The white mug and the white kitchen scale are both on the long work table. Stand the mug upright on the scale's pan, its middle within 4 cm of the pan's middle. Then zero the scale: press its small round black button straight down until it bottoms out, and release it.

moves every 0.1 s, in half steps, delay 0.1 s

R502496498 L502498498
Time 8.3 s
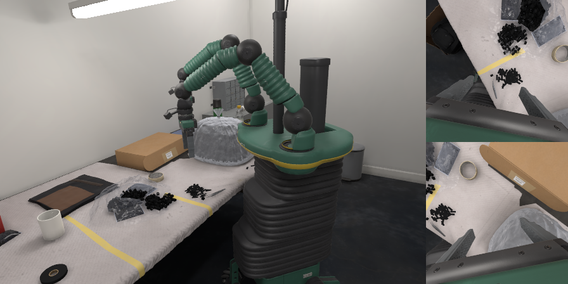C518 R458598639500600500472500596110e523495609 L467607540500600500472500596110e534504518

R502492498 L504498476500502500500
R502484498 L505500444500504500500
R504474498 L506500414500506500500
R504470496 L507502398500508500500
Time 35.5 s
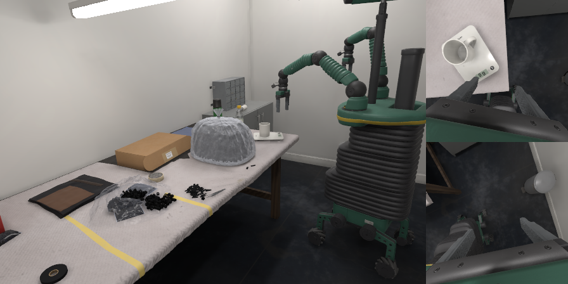C518 R763571815500600500572500569110e769493737 L625619764500600500580500560096e667524703

hold
hold
hold
hold
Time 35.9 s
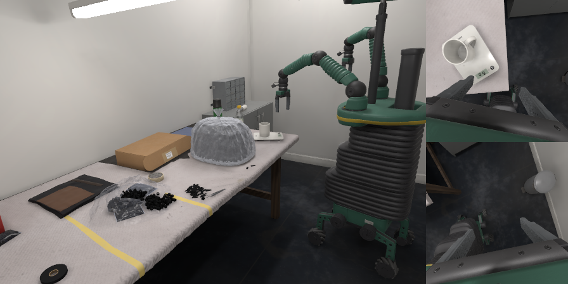C518 R763571815500600500572500569110e769493737 L625619764500600500580500560110e667524703

hold
hold
hold
hold
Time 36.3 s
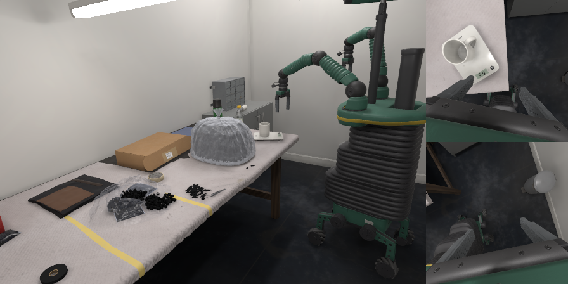C518 R763571815500600500572500569110e769493737 L625619764500600500580500560110e667524703

hold
hold
hold
hold
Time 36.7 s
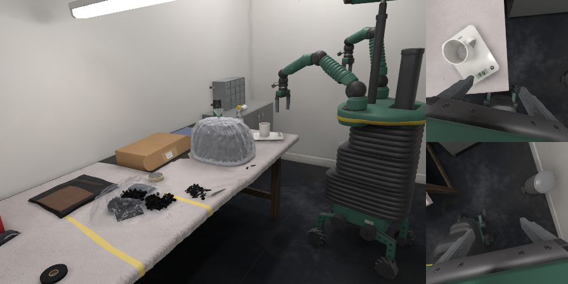C518 R763571815500600500572500569110e769493737 L625619764500600500580500560110e667524703

done
